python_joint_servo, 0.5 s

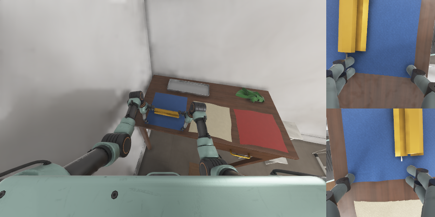R joints 12 -6 83 6 -87 14, 515 -152 820, 13 20 -97, 97 -24 8, 100, tips 0 -59 145, 12 58 146, -12 58 147. L joints 31 -8 55 6 -84 -9, 576 111 819, 2 -23 -97, -98 20 -7, 101, tips 0 60 145, 12 -58 146, -12 -58 146. Torso joints 808. Base. Head 0 55. Camera 125 0 1558, 57 0 -82, 0 -100 0
right.servo_j([0.213, -0.098, 1.442, 0.107, -1.522, 0.246])
right.gripper.move(0.100)
right.move_thumb(0.000, -0.059, 0.145)
right.move_index(0.012, 0.058, 0.146)
right.move_middle(-0.012, 0.058, 0.147)
left.servo_j([0.538, -0.138, 0.959, 0.113, -1.465, -0.150])
left.gripper.move(0.101)
left.move_thumb(0.000, 0.060, 0.145)
left.move_index(0.012, -0.058, 0.146)
left.move_middle(-0.012, -0.058, 0.146)
torso.move(0.808)
base.move(0.000, 0.000, 0.000)
head.move(0.001, 0.959)

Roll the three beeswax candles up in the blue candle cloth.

right.servo_j([0.220, -0.097, 1.423, 0.108, -1.509, 0.246])
right.move_thumb(0.000, -0.059, 0.146)
right.move_index(0.012, 0.058, 0.147)
left.servo_j([0.551, -0.138, 0.927, 0.116, -1.446, -0.150])
left.gripper.move(0.100)
left.move_thumb(0.000, 0.059, 0.146)
left.move_index(0.012, -0.058, 0.147)
left.move_middle(-0.012, -0.058, 0.147)
head.move(0.002, 0.959)
